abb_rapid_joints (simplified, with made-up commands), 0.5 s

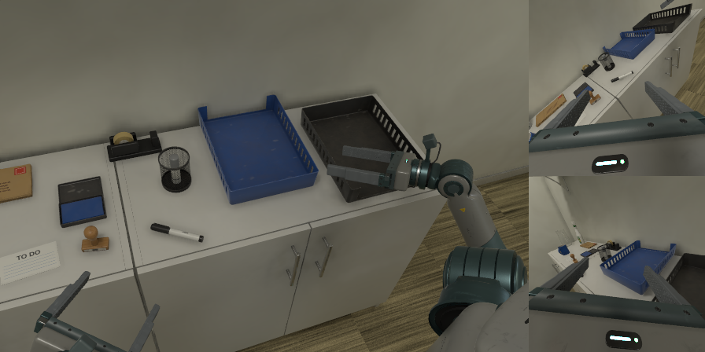R joints -29 28 68 143 -102 61 12, 388 -526 188, 97 5 -22, -3 -93 -36, 128. L joints 45 20 -23 109 -102 78 -39, 635 1 189, 23 -87 -43, -95 -12 -28, 128. Torso joints 614. Camera 284 247 959, 24 -62 -75, -90 -43 7
T_ROB_R: MoveAbsJ [-29.0,28.4,68.2,143.1,-102.4,61.1,12.2], v10, fine, tool0;
T_ROB_R: g_MoveTo 128.0;
T_ROB_L: MoveAbsJ [45.4,20.3,-23.2,108.9,-102.3,78.3,-38.8], v10, fine, tool0;
T_ROB_L: g_MoveTo 128.0;
Set_torso [614.3];

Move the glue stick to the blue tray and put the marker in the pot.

T_ROB_R: MoveAbsJ [-25.5,32.7,62.3,139.8,-102.9,61.3,14.9], v50, fine, tool0;
T_ROB_R: g_MoveTo 118.4;
T_ROB_L: MoveAbsJ [44.5,18.7,-25.2,110.7,-108.1,76.9,-33.5], v30, fine, tool0;
